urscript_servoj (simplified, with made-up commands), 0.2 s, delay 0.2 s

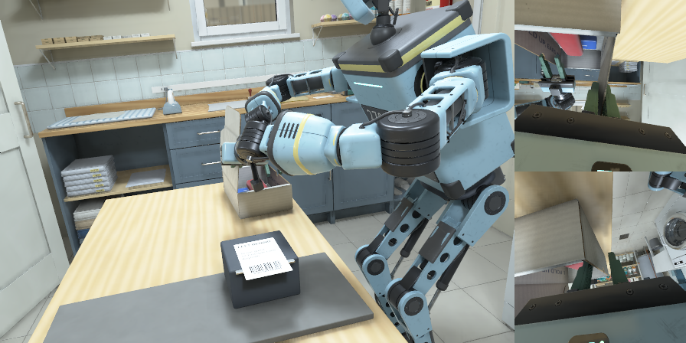R joints 110 48 -98 113 -72 41 -42, 449 -67 863, -4 71 -70, -100 -5 0, 30. L joints 105 43 -83 92 128 -40 112, 576 61 943, 13 -88 -46, 98 5 17, 9. Torso joints 382. Base. Camera 678 1002 1220, -15 -94 -31, -98 19 -9
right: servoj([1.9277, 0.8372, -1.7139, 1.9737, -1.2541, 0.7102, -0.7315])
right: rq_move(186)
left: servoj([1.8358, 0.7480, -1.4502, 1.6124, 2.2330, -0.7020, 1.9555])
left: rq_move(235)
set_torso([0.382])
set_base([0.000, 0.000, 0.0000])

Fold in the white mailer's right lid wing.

right: servoj([1.8974, 1.0087, -1.5475, 1.9192, -0.9845, 0.8583, -1.0320])
right: rq_move(116)
left: servoj([1.8366, 0.7482, -1.4528, 1.6146, 2.2276, -0.6946, 1.9587])
left: rq_move(245)
set_base([0.000, 0.000, -0.0001])
